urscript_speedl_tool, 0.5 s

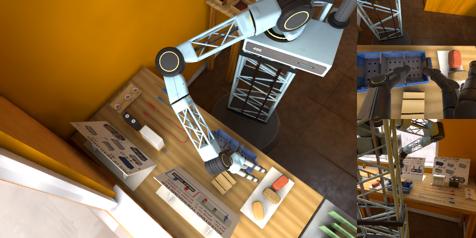R 232 1377 367, 51 81 30, 66 -15 -73, 29, tips 0 -27 176, 30 124 157, 0 25 178, -30 124 157. Base. Camera 1526, -6 92 39, 100 6 0

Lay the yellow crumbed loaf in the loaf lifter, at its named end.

speedl(in_tool([-0.043, 0.105, -0.024, -0.10, -0.03, 0.25]), a=5)
rq_move(137)
set_thumb([0.000, -0.034, 0.000])
set_index([0.000, 0.000, 0.000])
set_middle([0.000, 0.035, 0.000])
set_ring([0.000, 0.000, 0.000])
set_base([0.000, 0.000, 0.000])
